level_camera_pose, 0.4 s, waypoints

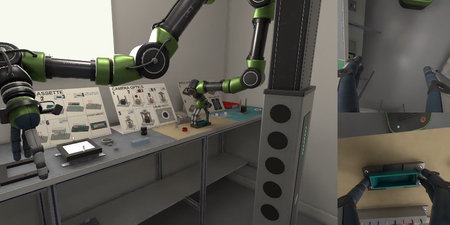R 208 346 1308, 0 100 0, -77 0 -64, 112, tips 0 -63 145, 12 66 147, -12 66 147. L -322 213 447, 0 100 0, 75 0 -66, 126, tips 0 75 145, 12 -74 147, -12 -74 147. Base. Camera 379, 0 21 98, 100 1 0
R552587577500600500423500436112t500500500i500500500m500500500 L420553362500600500575500434126t500500500i500500500m500500500 B500500500

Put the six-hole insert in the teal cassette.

R548577583500600500430500429083t500517502i500487502m500487502
